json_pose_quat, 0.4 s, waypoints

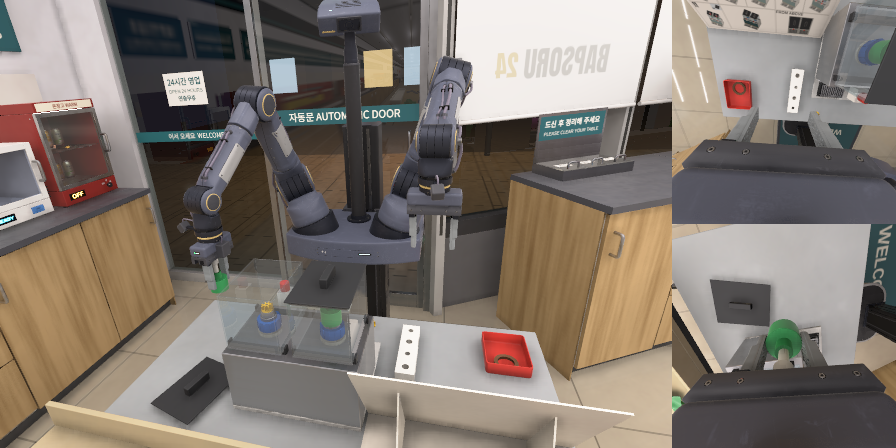R 488 -276 975, 0 -1 -100, -100 8 0, 46. L 456 275 1101, 0 -1 -100, -1 -100 1, 72. Base. Camera 1234 288 1460, -89 -27 -37, -26 96 -7
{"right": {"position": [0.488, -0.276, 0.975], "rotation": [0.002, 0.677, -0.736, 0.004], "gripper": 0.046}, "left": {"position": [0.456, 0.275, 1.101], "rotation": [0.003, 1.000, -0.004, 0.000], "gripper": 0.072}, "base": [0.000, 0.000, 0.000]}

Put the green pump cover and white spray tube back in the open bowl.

{"right": {"position": [0.507, -0.229, 1.060], "rotation": [0.002, 0.750, -0.661, 0.001], "gripper": 0.032}, "left": {"position": [0.456, 0.276, 1.101]}}
